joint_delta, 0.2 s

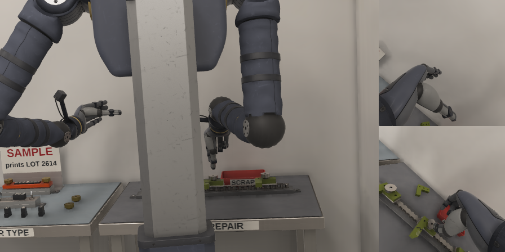R joints -19 0 -12 112 -11 -48 12, 423 -132 100, 17 3 -99, 98 4 17, 22, tips 15 21 125, 15 73 125, 6 43 75, -10 40 66, -21 39 59. L joints -16 37 -20 106 16 20 98, 457 158 278, 39 -92 6, -91 -40 -11, 96, tips 15 12 123, 21 -106 124, 4 -106 125, -13 -107 122, -28 -104 102. Torso joints 930. Camera -1419 22 527, 98 -5 -17, -6 -100 -6

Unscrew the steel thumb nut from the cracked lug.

R538504481482474406553501t500500500i500501500m500500500r500500500l500500500
